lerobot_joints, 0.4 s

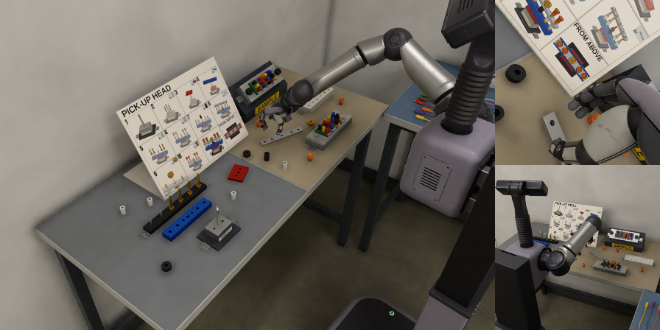R joints 117 15 40 86 80 34 -106, 606 -24 934, 0 -1 -100, 99 13 0, 38, tips 13 15 104, 20 65 105, 5 65 105, -8 33 55. Torso joints 785. Base. Camera -160 941 1833, 51 -56 -65, -74 -67 0
{"j1.pos": 117.0, "j2.pos": 15.3, "j3.pos": 40.5, "j4.pos": 86.3, "j5.pos": 80.4, "j6.pos": 34.2, "j7.pos": -106.5, "grip.pos": 47, "thumb_x.pos": 12.9, "thumb_y.pos": 14.8, "thumb_z.pos": 104.2, "index_x.pos": 19.8, "index_y.pos": 65.1, "index_z.pos": 105.3, "middle_x.pos": 5.4, "middle_y.pos": 65.5, "middle_z.pos": 105.0, "ring_x.pos": -8.3, "ring_y.pos": 33.3, "ring_z.pos": 55.3, "t1.pos": 785.3, "forward.pos": 0.0, "left.pos": 0.0, "turn_left.pos": 0.0}

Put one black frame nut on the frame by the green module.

{"j1.pos": 104.9, "j2.pos": 0.7, "j3.pos": 46.3, "j4.pos": 62.6, "j5.pos": 89.5, "j6.pos": 37.2, "j7.pos": -116.4, "grip.pos": 49, "thumb_x.pos": 13.0, "thumb_y.pos": 13.3, "thumb_z.pos": 104.2, "index_x.pos": 19.7, "index_y.pos": 65.0, "index_z.pos": 105.3, "middle_x.pos": 5.5, "middle_y.pos": 65.8, "middle_z.pos": 105.0, "ring_x.pos": -8.3, "ring_y.pos": 33.1, "ring_z.pos": 55.3, "t1.pos": 785.3, "forward.pos": 0.0, "left.pos": 0.1, "turn_left.pos": 0.0}
